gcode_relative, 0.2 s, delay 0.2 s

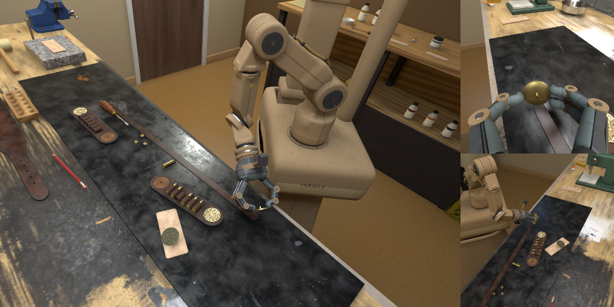R 306 -141 47, 81 29 -51, 38 -92 7, 33, tips 0 -25 108, 10 22 109, -10 22 109. Camera 714 -256 583, -74 5 -67, -3 99 11

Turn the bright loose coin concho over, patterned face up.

G91 G1 X-9.4 Y4.5 Z-2.1 A1.8 B-7.5 C1.0 S18.0
